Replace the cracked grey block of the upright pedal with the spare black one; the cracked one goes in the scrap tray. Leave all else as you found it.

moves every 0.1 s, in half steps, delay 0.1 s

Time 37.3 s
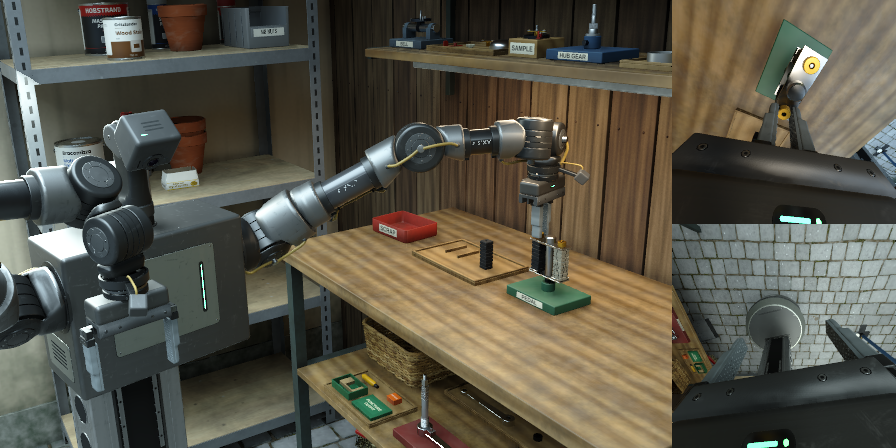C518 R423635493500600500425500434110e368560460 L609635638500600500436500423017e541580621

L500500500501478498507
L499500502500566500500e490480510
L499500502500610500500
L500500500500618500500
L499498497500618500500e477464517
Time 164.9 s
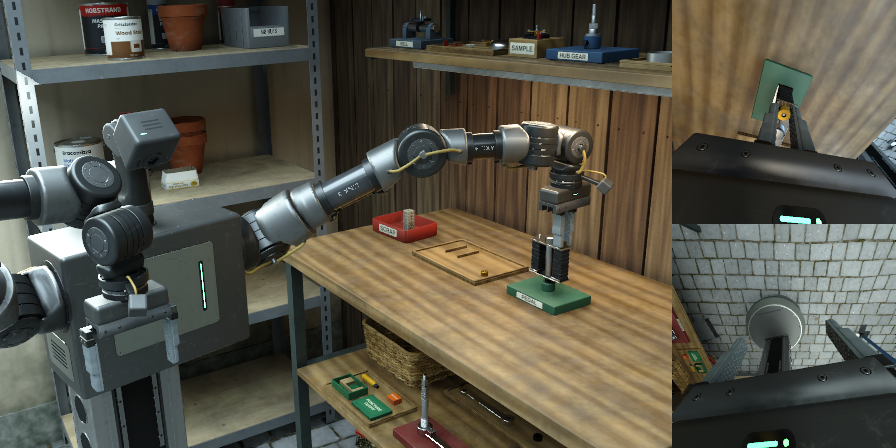C518 R423635493500600500425500434110e369560460 L617636623500600500413500451017e541580617

L499496502500622500500
L499496502500604500510
L501496503500524500507
L499498502500434500500
L498502499500390500500e505508482
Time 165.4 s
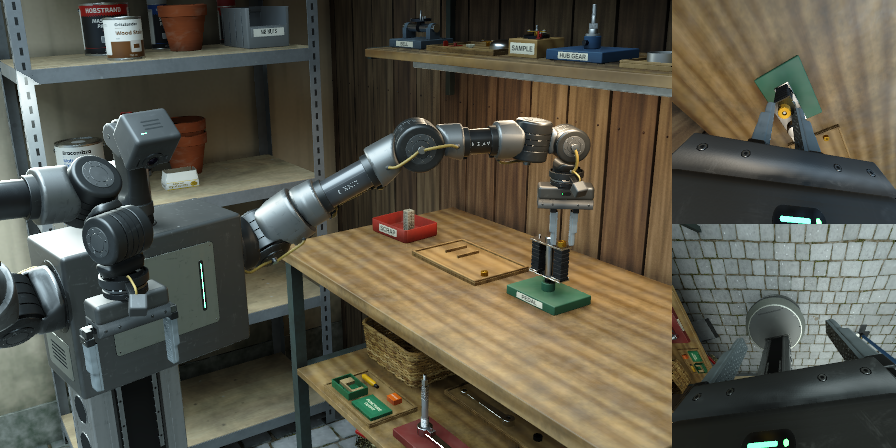C518 R423635493500600500425500434110e369559460 L617635624500600500401500511024e540577620

L498500499500382500500
L500498500500380500500
L500500500502380501500
L500500500502382501500
L500500500500398500476e515536481
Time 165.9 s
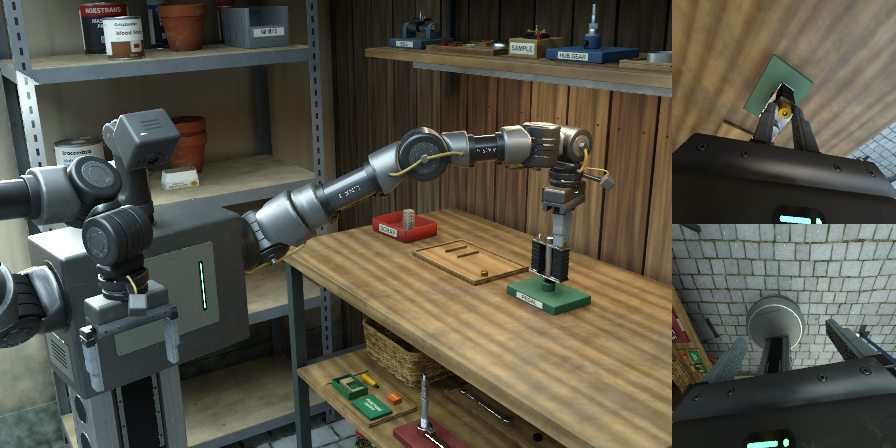C518 R423635493500600500425500434110e369560460 L617635624500600500446500416024e542581616

L500500500500480500500
L500500500500570500500
L499500502500614500500
L499500502500622500500
L499500502500620500500
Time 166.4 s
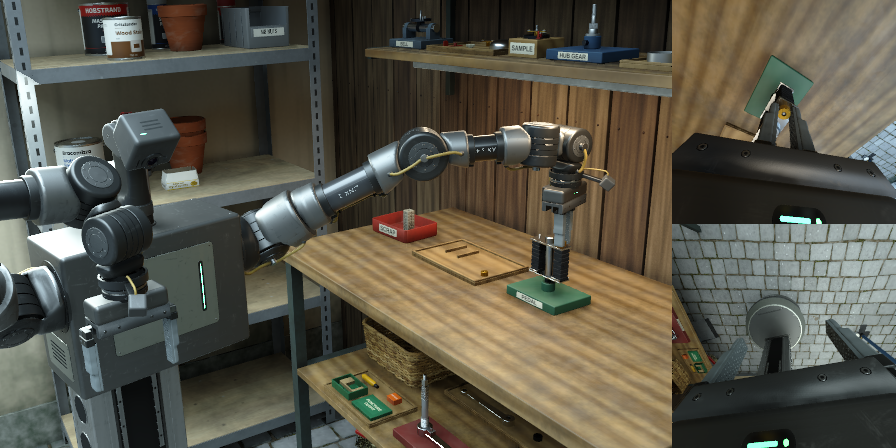C518 R423635493500600500425500434110e369560460 L617635623500600500425500433017e542581616

L499500502500620500500
L499500502500622500500
L499500502500608500510
L499500502500524500507
L499500502500434500500
